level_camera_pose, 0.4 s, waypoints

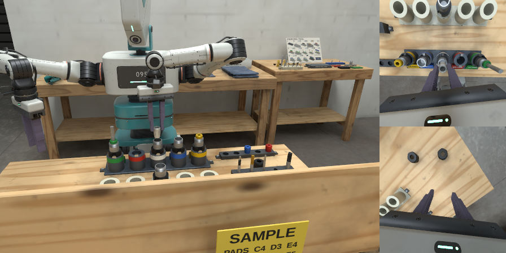R -516 435 850, 0 100 0, -77 0 64, 58. L -125 432 1008, 0 100 0, -95 0 -32, 28. Base. Camera 611, 0 39 92, 100 -1 0
R371609463500600500423500564058 L469608502500600500405500468028 B500500500

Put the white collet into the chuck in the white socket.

L469618502500600500405500468000
